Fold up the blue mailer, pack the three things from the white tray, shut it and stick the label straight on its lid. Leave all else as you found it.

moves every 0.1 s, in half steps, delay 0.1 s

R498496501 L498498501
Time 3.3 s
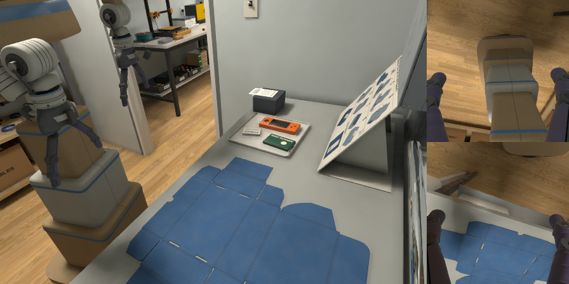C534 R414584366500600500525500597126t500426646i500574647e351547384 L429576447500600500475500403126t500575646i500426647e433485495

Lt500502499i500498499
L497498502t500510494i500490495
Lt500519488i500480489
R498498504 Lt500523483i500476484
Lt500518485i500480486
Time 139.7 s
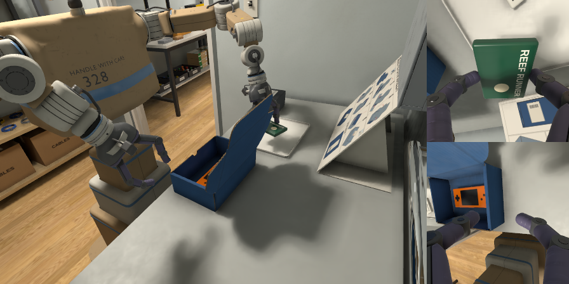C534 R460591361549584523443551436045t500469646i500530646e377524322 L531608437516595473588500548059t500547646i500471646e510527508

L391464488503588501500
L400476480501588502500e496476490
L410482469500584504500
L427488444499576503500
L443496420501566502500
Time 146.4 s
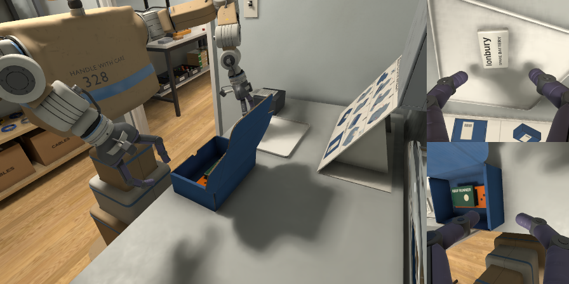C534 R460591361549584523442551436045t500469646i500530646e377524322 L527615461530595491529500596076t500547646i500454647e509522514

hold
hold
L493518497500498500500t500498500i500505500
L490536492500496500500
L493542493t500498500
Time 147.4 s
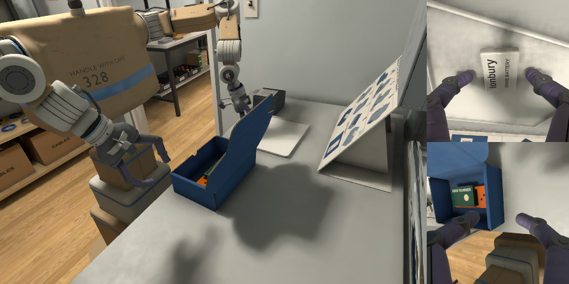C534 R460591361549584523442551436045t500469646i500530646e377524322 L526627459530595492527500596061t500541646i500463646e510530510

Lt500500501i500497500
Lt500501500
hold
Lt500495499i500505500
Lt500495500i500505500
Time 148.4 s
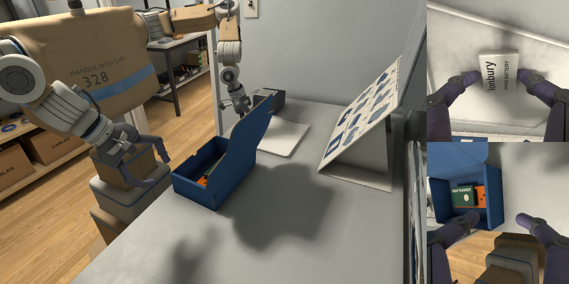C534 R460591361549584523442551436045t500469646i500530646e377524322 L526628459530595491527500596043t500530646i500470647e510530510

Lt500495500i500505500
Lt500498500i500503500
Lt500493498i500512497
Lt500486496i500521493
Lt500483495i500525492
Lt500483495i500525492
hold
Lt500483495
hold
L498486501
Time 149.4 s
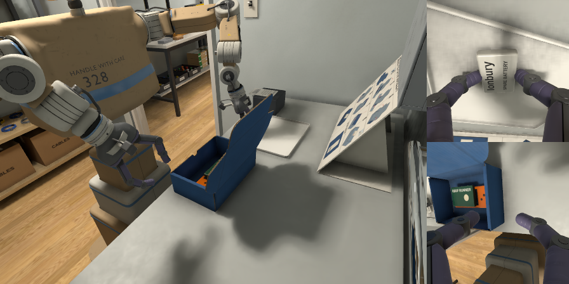C534 R460591361549584523442551436045t500469646i500530646e377524322 L526627459530595492527500596039t500528646i500473646e510531510

L498466501
L496448498500504500500
L490436492501516502500e495454503
L478430476501536502500e493450504
L463428455501566502500
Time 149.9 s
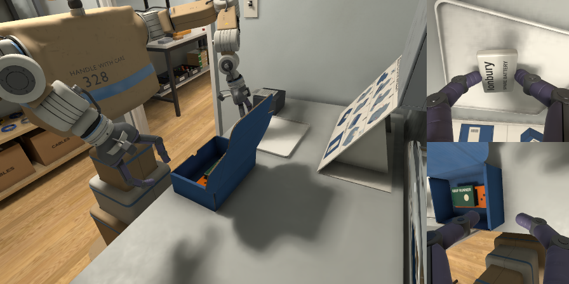C534 R460591361549584523442551436045t500469646i500530646e377524322 L523613455527595486544500590039t500528646i500473646e509521512

L452438442500586500500
L454450441501592497500
L460468447499586498500
L467474450500584500500e497488488
L469480451500584500500e496488479
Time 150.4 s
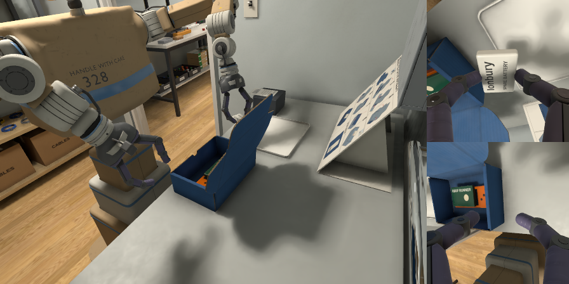C534 R460591361549584523442551436045t500469646i500530646e377524322 L513604442512595472592499538039t500528646i500473646e508516511

L469484451498578501500e496492467
L465490444499576503500
L464492435500572500500
L462498420500570500500
L464502405500566500500
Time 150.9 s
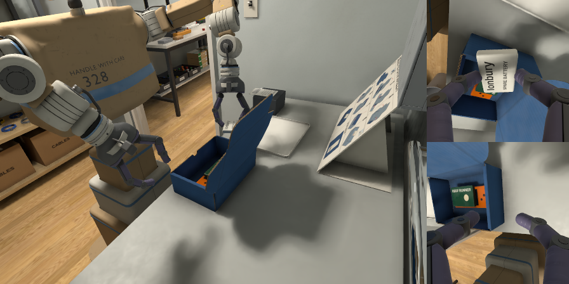C534 R460591361549584523442551436045t500469646i500530646e377524322 L504602425491595471596500472039t500528646i500473646e506514497

L464506400500558500500
L467510410497542499500
L473524430497524499500
L479548452
L485560472
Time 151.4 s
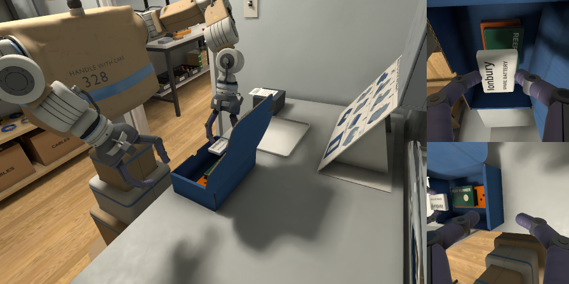C534 R460591360549584523442551436045t500469646i500530646e377524322 L496608403481595476581501442039t500528646i500473646e497520473

L494560490
L498548501
L500534504
L498520504
hold
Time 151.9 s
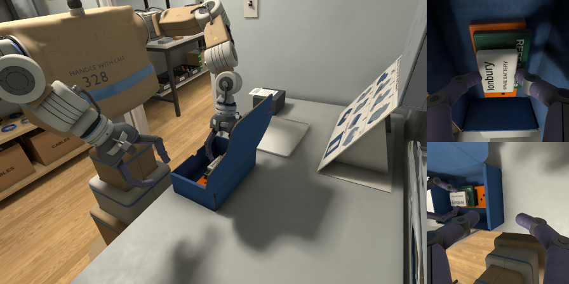C534 R460591360549584523443551436045t500469646i500530646e377524322 L495620402482595475582500442039t500528646i500473646e497528469

hold
hold
hold
L500498504
L501496506
hold
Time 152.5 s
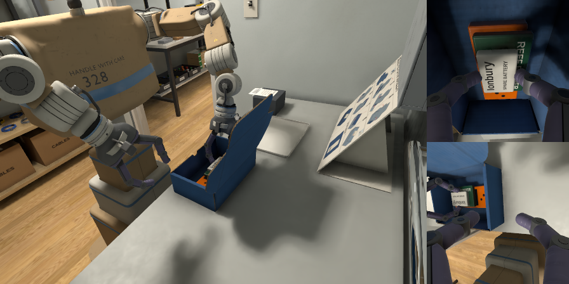C534 R460591360549584523442551436045t500469646i500530646e377524322 L496620402482595475582500442039t500528646i500473646e497529470

hold
hold
Rt500495500i500505500 Lt500490498i500514497
Lt500499500i500501500
Lt500502500i500498500
Lt500504500i500496500
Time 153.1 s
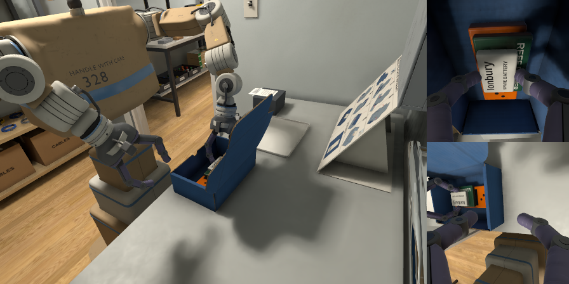C534 R460591360549584523443551436053t500464646i500534646e377524322 L496620402482595475582500442042t500530646i500471647e497528470

Lt500506500i500494500
Lt500506500i500494500
Lt500503500i500496500
hold
hold
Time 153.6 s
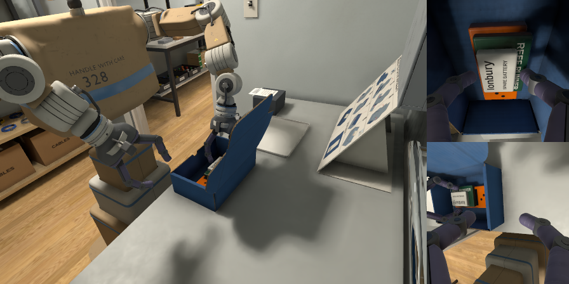C534 R460591360549584523443551436054t500464646i500535646e377524322 L496620402482595475582500442055t500536646i500465647e497528470

hold
L500484504
L501456506
R488478484501492502500 L503434512499504498500
R467444447504476500500 L505426520495510496500e508444528
R459430434506470499500 L509432534486524490500
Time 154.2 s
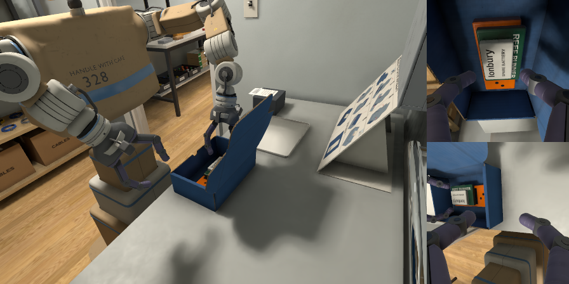C534 R457586355547584527447552433054t500464646i500535646e371523321 L497609404483595474580498440055t500536646i500465647e498520474

R474456462504480500500 L510444550477548479500
L518454564469566470500
L524458572466578465500
L527454570468580463500
L528452560473576465500
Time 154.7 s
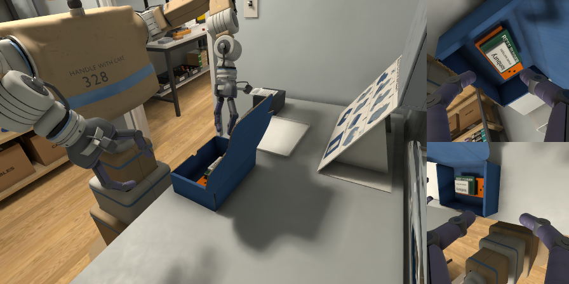C534 R454581351545583533453553429054t500464646i500535646e368521321 L502596419489590457529462412055t500536646i500465647e505509500

L530452552478570469500e505490580
L534450552478568469500e503498576
L536450551480568468500e500502573
L536450551479568466500e497504563
L530458540483554473500e496506547
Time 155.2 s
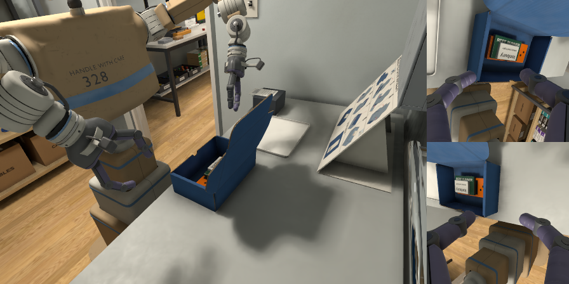C534 R454581351545583533453553430054t500464646i500535646e368521321 L511584432485584448462446425055t500536646i500465647e505507520

L516476523490530485500e499506522
hold
hold
hold
hold
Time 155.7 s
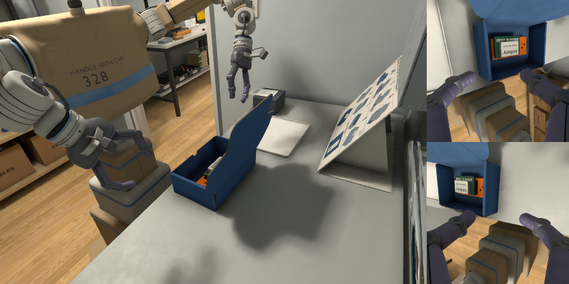C534 R454581351545583533453553429054t500464646i500535646e368521321 L513581434484583446449446433055t500536646i500465647e505508524

hold
R499496503 L497498502
hold
hold
L498498501
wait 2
B505506494
B513517485
B518523479
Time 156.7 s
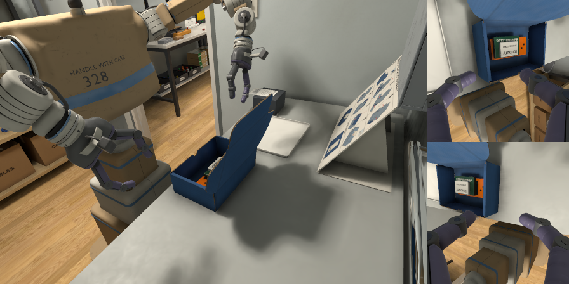C534 R455581350546583532452554431054t500464646i500535646e369521323 L515580433483583447448447433055t500536646i500465647e510508523

L506502506 B517522480
B510513488
hold
hold
hold
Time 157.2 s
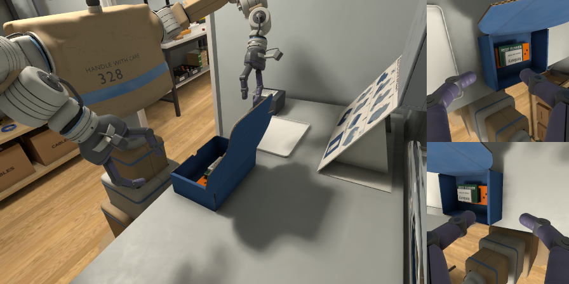C534 R458581351547583530449553432054t500464646i500535646e370521327 L522581431481583447445447436055t500536646i500465647e519507521

hold
hold
hold
R497496502
hold
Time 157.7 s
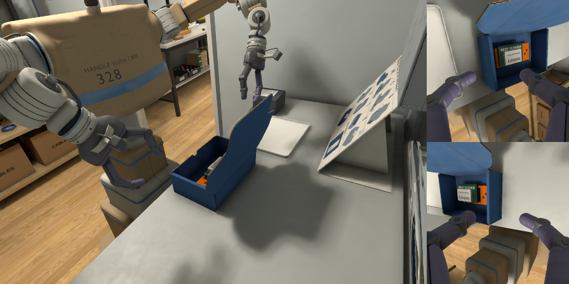C534 R459581351547583531449553432054t500464646i500535646e371521327 L522581431481583447445446436055t500536646i500465647e519508521

hold
hold
R555474481493482490500 L544470469492514489500
R607452461485466482500 L587446439484526477500
R624454461483464480500 L594450432483528475500
R608466473485470482500 L569468444485522479500
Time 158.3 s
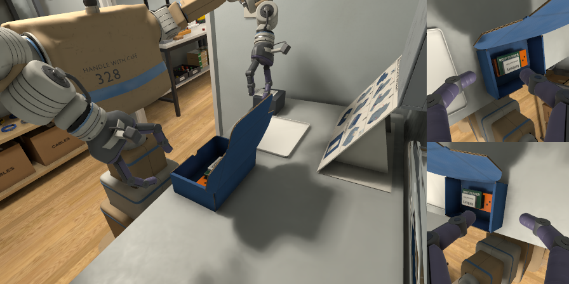C534 R473575346548581533465552422054t500464646i500535646e386517329 L534574423482581444433448446055t500536646i500465647e519506511

R588474489486474483500 L542478458490516482500
R570484502488480486500 L516492471494510487500
R551498518493490490500 L489518474
R535510529497496495500 L469540473
R522530541 L460552472
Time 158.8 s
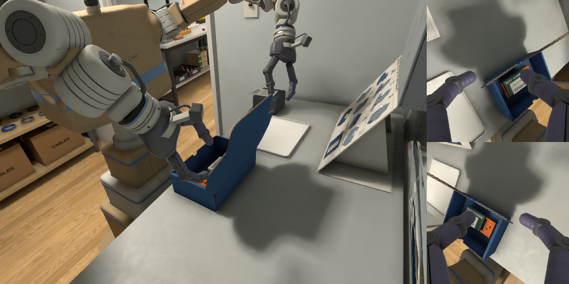C534 R493572346550579535485548414054t500464646i500535646e402515335 L540574413484579441423453457055t500536646i500465647e519508503

R515548548499500498500 L459550473500498500500
R509552547 L465532485506490501500
R504540541498504501500 L472510498517476503500
R497518531497526517500 L478494503533452506500
R490498524494548533500 L480490502545432508500
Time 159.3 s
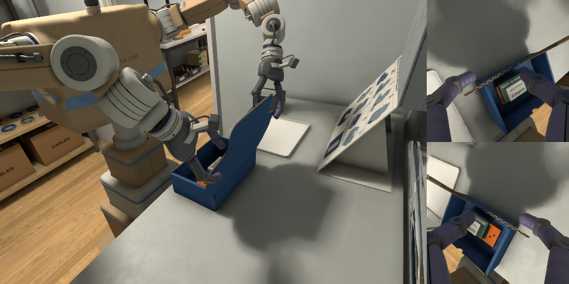C534 R496584357549582531477546414054t500464646i500535646e406521336 L531583408492586449433457439055t500536646i500465647e517508497

R489488520494566543500 L480488502541428510500
R491488519494574543500 L480488502534432510500
R493488525498572538500 L477490499526438509500i500501500
R495488528500562532500e559464573 L472492495519446506500
R496490532499558523500t500500501e549460573 L469494490513450501500t500501500
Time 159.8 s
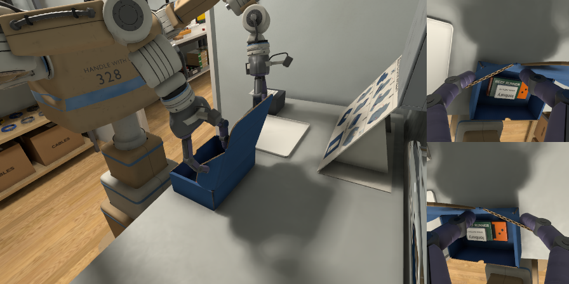C534 R494582361531595507425529441054t500465645i500536646e421511350 L527582408505596473479474406054t500535646i500464647e508503480

R499492533495554513500t500499501i500499500e538466564 L470494489503454498500t500502500
R498494526503544498500t500498501e509482520 L481494494482464510500
R500492517517536483500t500497501e473506465 L492494503458476527500t500503500
R495494503545524466500e423552398 L502494510438486541500e587562644
R491494494566512451500t500496500 L506496515429490548500i500501499e576590664
